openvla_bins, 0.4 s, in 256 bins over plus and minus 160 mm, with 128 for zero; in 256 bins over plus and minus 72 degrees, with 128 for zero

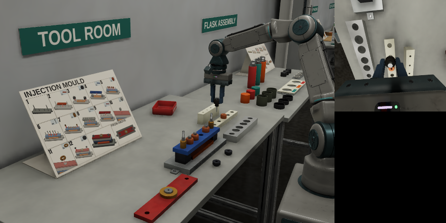R 214 -50 1522, 0 95 31, -85 -16 50, 27. Base. Camera 566, 0 -95 -32

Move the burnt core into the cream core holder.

139 167 155 128 128 128 48 128 128 128
